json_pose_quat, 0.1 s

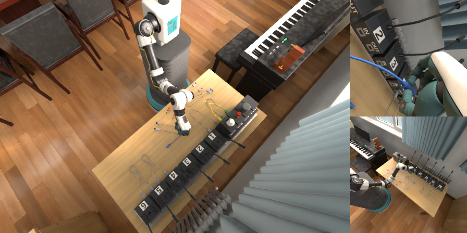R 604 -435 212, 6 -58 -81, 100 9 1, 1, tips 18 35 106, 19 57 108, 7 45 63, -10 43 56, -22 42 51. Base. Camera 772 -629 1199, -25 24 -94, 69 73 0
{"arm": {"position": [0.604, -0.435, 0.212], "rotation": [0.228, 0.641, 0.704, -0.203], "gripper": 0.001, "thumb": [0.018, 0.035, 0.106], "index": [0.019, 0.057, 0.108], "middle": [0.007, 0.045, 0.063], "ring": [-0.010, 0.043, 0.056], "little": [-0.022, 0.042, 0.051]}, "base": [0.000, 0.000, 0.000]}

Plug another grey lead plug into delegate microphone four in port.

{"arm": {"position": [0.594, -0.414, 0.273], "rotation": [0.256, 0.628, 0.699, -0.227], "gripper": 0.000, "thumb": [0.019, 0.045, 0.101], "index": [0.021, 0.046, 0.102], "middle": [0.007, 0.044, 0.063], "little": [-0.021, 0.041, 0.051]}}
